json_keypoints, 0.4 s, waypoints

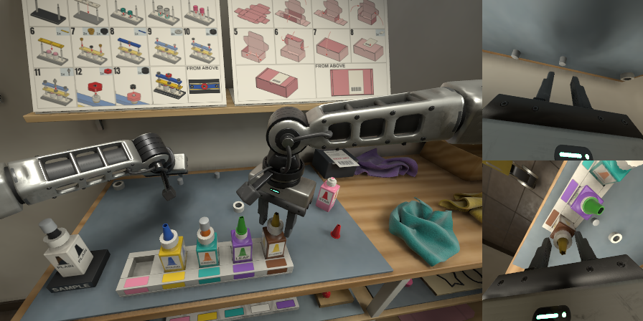R 396 -119 123, 0 0 -100, 66 75 -1, 46. L 651 132 95, 67 1 -75, -1 100 0, 33. Base. Camera 129 -12 451, 84 -11 -53, -13 -99 0
{"right": {"points": [396.7, -118.4, 243.1, 374.4, -143.7, 123.3, 418.2, -94.1, 122.9]}, "left": {"points": [571.2, 130.7, 184.2, 650.9, 157.9, 94.7, 651.4, 105.2, 94.6]}, "base": [0.0, 0.0, 0.000]}

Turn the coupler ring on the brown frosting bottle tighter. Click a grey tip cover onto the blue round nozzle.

{"right": {"points": [396.5, -118.6, 242.9, 397.6, -152.1, 123.0, 395.8, -86.0, 122.8]}, "left": {"points": [605.8, 130.3, 141.7, 686.0, 157.0, 52.6, 686.3, 104.3, 52.6]}, "base": [-0.1, -0.1, 0.000]}
